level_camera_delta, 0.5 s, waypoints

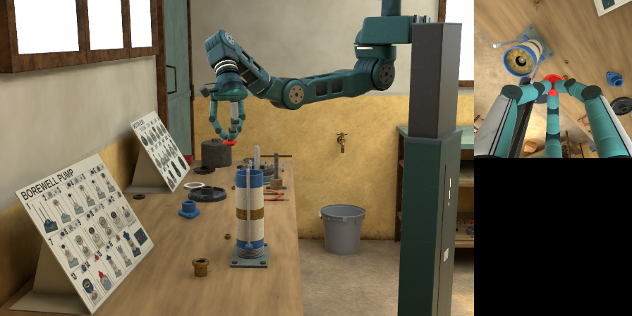R -23 245 1526, 0 100 0, -31 0 95, 8, tips 0 -12 152, 10 6 152, -11 7 152. Base. Camera 565, 0 20 98, 100 2 0

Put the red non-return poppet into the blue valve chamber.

R547540438500488500492t500510495i488492493m511489493 B500500500
